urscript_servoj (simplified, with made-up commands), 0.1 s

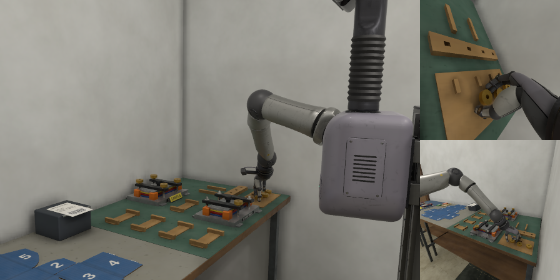R joints 109 22 -48 90 120 -15 -73, 372 -584 867, 0 0 -100, 31 -95 0, 42, tips 13 12 104, 20 67 105, 5 66 106, -8 34 55. Torso joints 809. Base. Camera 106 853 1307, 31 -94 -15, -95 -31 2
servoj([1.9028, 0.3764, -0.8384, 1.5675, 2.0983, -0.2682, -1.2705])
rq_move(123)
set_thumb([0.013, 0.012, 0.104])
set_index([0.020, 0.067, 0.105])
set_middle([0.005, 0.066, 0.106])
set_ring([-0.008, 0.034, 0.055])
set_torso([0.809])
set_base([0.000, 0.000, 0.0000])

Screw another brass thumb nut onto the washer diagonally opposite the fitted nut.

rq_move(155)
set_thumb([0.013, 0.017, 0.104])
set_index([0.020, 0.062, 0.105])
set_middle([0.005, 0.060, 0.106])
